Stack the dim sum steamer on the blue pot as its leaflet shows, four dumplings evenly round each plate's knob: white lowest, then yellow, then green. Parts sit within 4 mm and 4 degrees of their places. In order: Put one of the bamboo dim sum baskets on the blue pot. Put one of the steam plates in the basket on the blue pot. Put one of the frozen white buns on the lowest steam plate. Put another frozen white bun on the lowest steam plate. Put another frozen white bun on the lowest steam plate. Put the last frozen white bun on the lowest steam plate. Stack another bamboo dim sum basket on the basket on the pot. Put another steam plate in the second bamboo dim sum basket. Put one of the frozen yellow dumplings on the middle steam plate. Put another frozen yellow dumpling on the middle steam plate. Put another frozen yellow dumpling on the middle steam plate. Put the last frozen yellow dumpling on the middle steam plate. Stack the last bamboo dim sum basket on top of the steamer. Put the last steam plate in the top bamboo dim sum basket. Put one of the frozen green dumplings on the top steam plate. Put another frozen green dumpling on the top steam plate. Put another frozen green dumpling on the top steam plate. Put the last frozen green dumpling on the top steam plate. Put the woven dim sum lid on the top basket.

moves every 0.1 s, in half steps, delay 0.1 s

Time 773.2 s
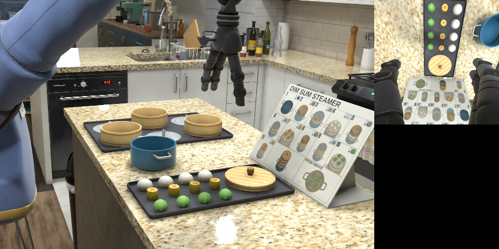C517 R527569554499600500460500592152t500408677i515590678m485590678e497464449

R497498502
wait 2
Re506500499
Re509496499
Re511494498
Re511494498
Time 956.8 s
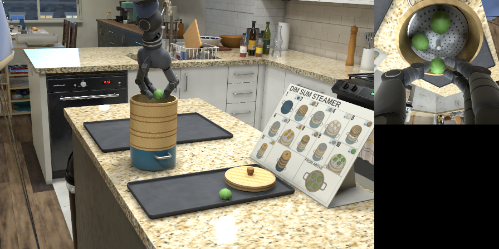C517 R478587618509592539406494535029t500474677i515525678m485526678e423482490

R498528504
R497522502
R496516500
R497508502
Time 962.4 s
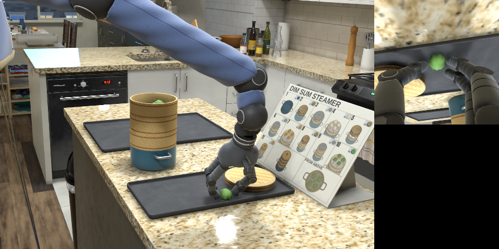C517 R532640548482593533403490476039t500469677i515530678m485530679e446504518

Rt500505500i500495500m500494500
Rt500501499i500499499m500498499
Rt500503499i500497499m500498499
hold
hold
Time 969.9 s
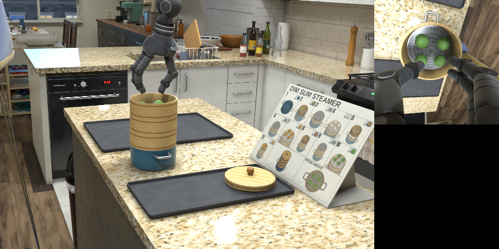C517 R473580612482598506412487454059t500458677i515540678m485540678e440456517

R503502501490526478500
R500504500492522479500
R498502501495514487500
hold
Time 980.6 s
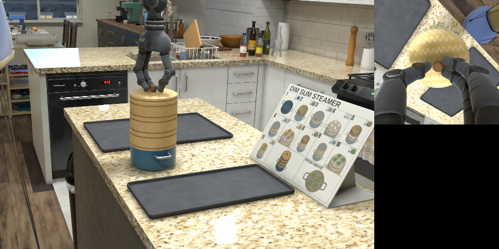C517 R475578611500600500413500550025t500475677i515523678m485523678e439455516

R478420506t500489500e478462490
R464418510500500500500m500505500e477464488
R450424513e476460491
R445440513e474444499
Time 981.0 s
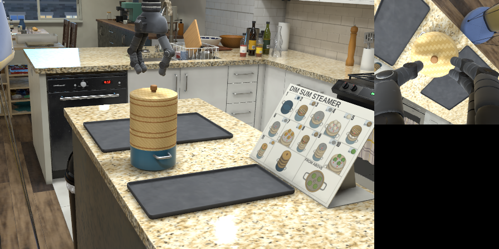C517 R471563612501600500413501550059t500459677i515540678m485540678e434448513

R448454514e476446502
R459472513e486474499
R471486510e493494495
R484496505
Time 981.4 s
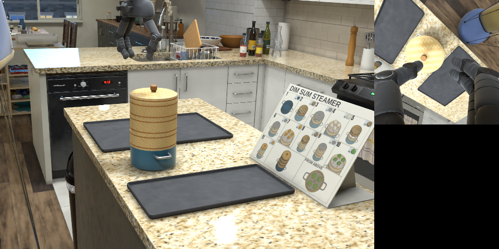C517 R462553613501600500413501550059t500458677i515540678m485540678e430437514

hold
hold
hold
hold
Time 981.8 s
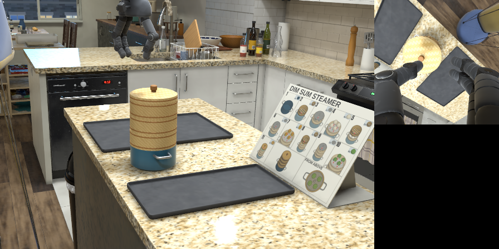C517 R460553614500600500413500550059t500458677i515540678m485540678e430437514

hold
hold
hold
hold
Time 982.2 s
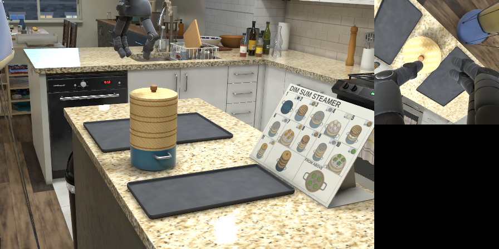C517 R459553614500600500413500550059t500458677i515540678m485540678e430437514

hold
hold
hold
hold
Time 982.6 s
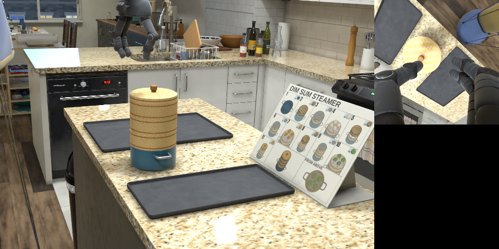C517 R459553614500600500413500550059t500458677i515540678m485540678e430437514

done
